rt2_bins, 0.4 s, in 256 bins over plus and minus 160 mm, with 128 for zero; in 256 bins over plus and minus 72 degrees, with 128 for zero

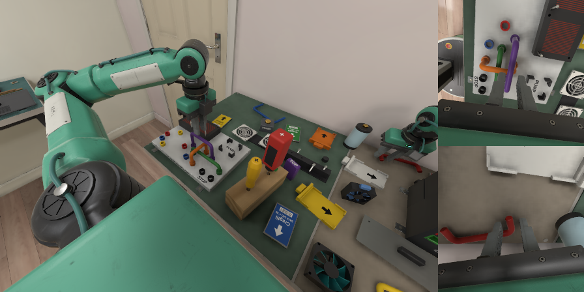R 816 -127 21, 25 6 -97, -24 97 0, 28. L 371 379 138, 0 0 -100, 100 2 0, 19. Base. Camera 114 56 474, 51 48 -71, 68 -73 0

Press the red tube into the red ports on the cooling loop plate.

0 128 127 124 128 128 128 191 128 128 137 128 128 128 211 128 128 128
